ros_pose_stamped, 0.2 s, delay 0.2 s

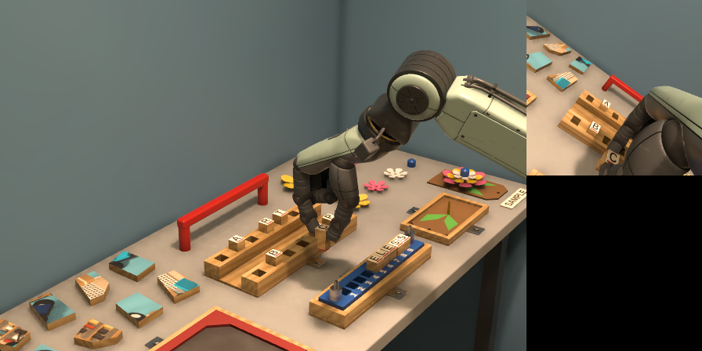R 530 228 96, 1 0 -100, 98 18 1, 3, tips 19 41 148, 21 73 150, 8 54 77, -13 50 69. Camera -258 982 670, 71 -57 -41, -63 -77 0
pose: {position: {x: 0.5304, y: 0.2284, z: 0.0960}, orientation: {x: 0.640, y: 0.768, z: 0.004, w: 0.001}}
gripper: {position: 0.0031}
thumb: {thumb_x: 0.0194, thumb_y: 0.0414, thumb_z: 0.1481}
index: {index_x: 0.0210, index_y: 0.0735, index_z: 0.1496}
middle: {middle_x: 0.0084, middle_y: 0.0536, middle_z: 0.0769}
ring: {ring_x: -0.0132, ring_y: 0.0501, ring_z: 0.0689}

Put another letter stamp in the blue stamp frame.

pose: {position: {x: 0.4827, y: 0.1912, z: 0.0853}, orientation: {x: 0.640, y: 0.768, z: -0.001, w: -0.001}}
gripper: {position: 0.0000}
thumb: {thumb_x: 0.0204, thumb_y: 0.0505, thumb_z: 0.1454}
index: {index_x: 0.0219, index_y: 0.0650, index_z: 0.1474}
middle: {middle_x: 0.0084, middle_y: 0.0538, middle_z: 0.0764}
ring: {ring_x: -0.0142, ring_y: 0.0511, ring_z: 0.0669}
